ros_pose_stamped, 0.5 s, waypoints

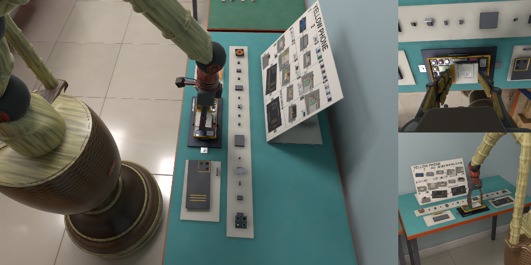R 498 211 57, -9 -1 -100, 13 -99 0, 71. Base. Camera 612 -294 835, -13 49 -86, 98 19 -3
pose: {position: {x: 0.4982, y: 0.2112, z: 0.0569}, orientation: {x: 0.997, y: 0.065, z: -0.048, w: 0.004}}
gripper: {position: 0.0712}
base: {forward: 0.0000, left: 0.0000, turn_left: 0.000}

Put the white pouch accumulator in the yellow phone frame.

pose: {position: {x: 0.5003, y: 0.2109, z: 0.0501}, orientation: {x: 0.995, y: 0.065, z: -0.078, w: 0.006}}
gripper: {position: 0.0655}
